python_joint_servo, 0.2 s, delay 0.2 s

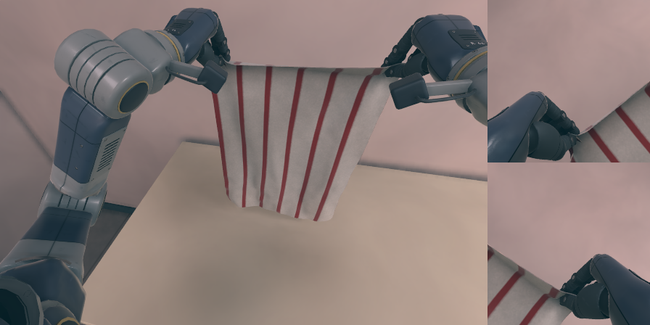R joints 40 83 -42 116 34 -79 42, 543 -145 1339, 75 13 -64, 63 11 77, 0, tips 15 45 124, 23 51 126, 6 52 126, -12 47 122, -28 49 109. L joints 35 76 -35 116 31 -82 33, 544 152 1336, 75 -14 -64, -63 11 -77, 0, tips 13 -43 123, 22 -50 126, 2 -52 128, -13 -47 121, -28 -49 109. Torso joints 606. Base. Head 12 42. Camera 116 17 1474, 73 16 -67, 21 -98 0
right.servo_j([0.706, 1.450, -0.731, 2.027, 0.599, -1.374, 0.730])
right.gripper.move(0.000)
right.move_thumb(0.015, 0.045, 0.124)
right.move_index(0.023, 0.051, 0.126)
right.move_middle(0.006, 0.052, 0.126)
right.move_ring(-0.012, 0.047, 0.122)
right.move_little(-0.028, 0.049, 0.109)
left.servo_j([0.609, 1.332, -0.603, 2.030, 0.548, -1.429, 0.578])
left.gripper.move(0.000)
left.move_thumb(0.013, -0.043, 0.123)
left.move_index(0.022, -0.050, 0.126)
left.move_middle(0.002, -0.052, 0.128)
left.move_ring(-0.013, -0.047, 0.121)
left.move_little(-0.028, -0.049, 0.109)
torso.move(0.606)
base.move(0.000, 0.000, 0.000)
head.move(0.211, 0.731)

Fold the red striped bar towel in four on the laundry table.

right.servo_j([0.709, 1.445, -0.731, 2.026, 0.600, -1.372, 0.728])
right.move_thumb(0.021, 0.084, 0.100)
right.move_index(0.018, 0.026, 0.113)
right.move_middle(0.005, 0.038, 0.119)
left.servo_j([0.612, 1.332, -0.602, 2.028, 0.550, -1.431, 0.574])
left.move_thumb(0.021, -0.081, 0.101)
left.move_index(0.018, -0.026, 0.113)
left.move_middle(0.005, -0.036, 0.119)
left.move_little(-0.027, -0.049, 0.109)
